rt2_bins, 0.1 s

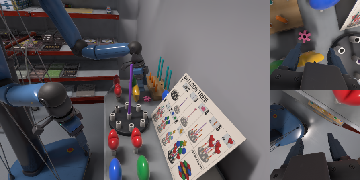R 363 -304 122, 14 17 -98, 77 -64 0, 63. L 626 87 133, 28 -8 -96, -25 -97 1, 67. Base. Camera 563 -744 622, 2 85 -53, 100 2 6

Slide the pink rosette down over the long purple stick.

0 128 128 128 128 128 128 84 135 135 116 130 135 127 73 128 128 128
